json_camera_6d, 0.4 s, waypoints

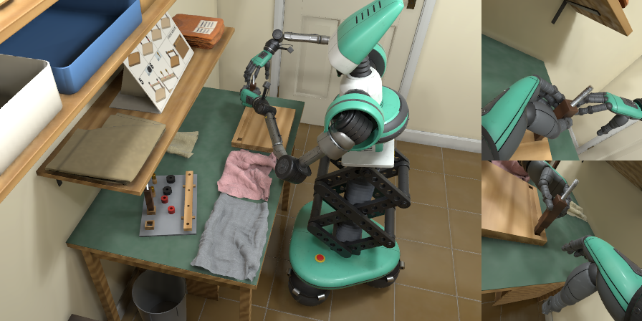R 87 -388 2205, -14 81 57, -70 33 -64, 96, tips 15 -12 123, 21 104 125, 4 107 125, -12 107 121, -28 104 102. L 53 -327 2077, 23 -44 87, 97 20 -15, 18, tips 15 -27 124, 21 -60 126, 4 -60 126, -12 -59 121, -27 -55 109. Base. Camera 1286, 0 -74 -67
{"right": {"position": [0.087, -0.388, 2.205], "rotation": [0.705, 0.484, -0.519, -0.696, 0.329, -0.638], "gripper": 0.096, "thumb": [0.015, -0.012, 0.123], "index": [0.021, 0.104, 0.125], "middle": [0.004, 0.107, 0.125], "ring": [-0.012, 0.107, 0.121], "little": [-0.028, 0.104, 0.102]}, "left": {"position": [0.053, -0.327, 2.077], "rotation": [0.108, -0.873, -0.476, 0.967, 0.203, -0.153], "gripper": 0.018, "thumb": [0.015, -0.027, 0.124], "index": [0.021, -0.060, 0.126], "middle": [0.004, -0.060, 0.126], "ring": [-0.012, -0.059, 0.121], "little": [-0.027, -0.055, 0.109]}, "base": [0.000, 0.000, 0.000]}

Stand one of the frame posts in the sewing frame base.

{"right": {"position": [0.087, -0.388, 2.204], "rotation": [0.705, 0.484, -0.519, -0.696, 0.329, -0.638], "gripper": 0.096, "thumb": [0.015, -0.012, 0.123], "index": [0.021, 0.106, 0.124], "middle": [0.004, 0.107, 0.125], "ring": [-0.012, 0.107, 0.121], "little": [-0.029, 0.104, 0.102]}, "left": {"position": [0.053, -0.328, 2.079], "rotation": [0.124, -0.861, -0.493, 0.962, 0.226, -0.153], "gripper": 0.003, "thumb": [0.016, -0.062, 0.110], "index": [0.020, -0.039, 0.117], "middle": [0.004, -0.053, 0.123], "ring": [-0.012, -0.053, 0.118], "little": [-0.027, -0.055, 0.109]}, "base": [0.000, 0.000, 0.000]}
